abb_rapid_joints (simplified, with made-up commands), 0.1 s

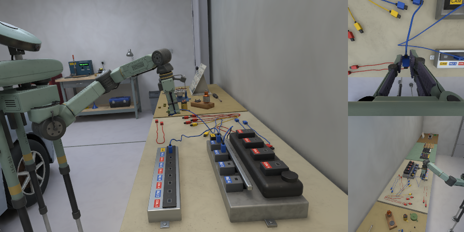R joints -69 115 79 80 72 97 -31, 750 239 170, 15 5 -99, 27 -96 -1, 18. Torso joints 591. Base. Camera 1067 -760 447, -29 91 -29, 96 28 -8
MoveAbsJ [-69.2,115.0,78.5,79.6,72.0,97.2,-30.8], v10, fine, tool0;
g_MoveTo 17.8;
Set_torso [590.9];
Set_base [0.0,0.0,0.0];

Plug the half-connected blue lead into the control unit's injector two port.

MoveAbsJ [-65.7,113.8,73.6,83.0,77.5,95.8,-38.6], v400, fine, tool0;
g_MoveTo 0.0;
Set_base [-0.1,0.0,0.0];
